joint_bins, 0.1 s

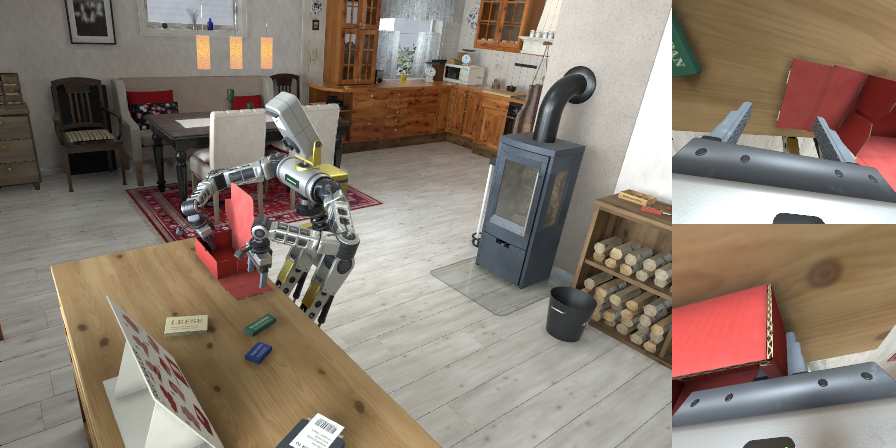R joints 73 26 -82 79 -87 101 55, 424 -115 852, -38 0 -92, 0 -100 1, 9. L joints 56 65 -49 105 -92 96 35, 417 308 924, -1 -19 -98, 0 -98 19, 86. Torso joints 386. Base. Camera 1053 1672 1795, -53 -75 -40, -83 55 6

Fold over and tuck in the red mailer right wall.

128 128 128 128 128 128 128 0 128 128 127 128 126 128 128 199 128 128 128 128
